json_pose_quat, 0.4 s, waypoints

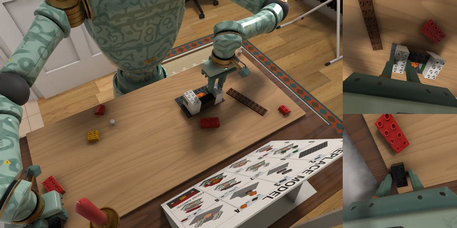R 612 -505 812, 0 0 -100, 10 100 0, 46. L 469 110 858, 1 -1 -100, 0 -100 1, 30. Base. Camera 864 -292 1470, -50 28 -82, 49 87 0
{"right": {"position": [0.612, -0.505, 0.812], "rotation": [0.001, 0.048, 0.999, 0.002], "gripper": 0.046}, "left": {"position": [0.469, 0.110, 0.858], "rotation": [0.003, 1.000, -0.001, 0.005], "gripper": 0.030}, "base": [0.000, 0.000, 0.000]}

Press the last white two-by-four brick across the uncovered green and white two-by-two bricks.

{"right": {"position": [0.612, -0.504, 0.813], "gripper": 0.006}, "left": {"position": [0.469, 0.110, 0.856], "rotation": [0.000, 1.000, -0.001, 0.002], "gripper": 0.040}}
